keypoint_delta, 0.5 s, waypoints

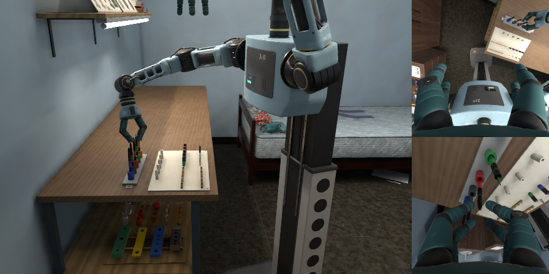R -285 473 1261, 18 93 -31, 88 -1 48, 17, tips 18 -17 132, 19 17 131, -19 16 131, -19 -16 131. L -39 -6 1007, 0 100 0, -32 0 95, 112, tips 19 66 131, 19 -66 131, -19 -66 131, -19 66 131. Base. Camera 614, 0 35 94, 100 0 0

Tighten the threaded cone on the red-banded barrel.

R487500465584499581496499625i500501500m500500500r500500500 L500500500500500500500500500 B500500500
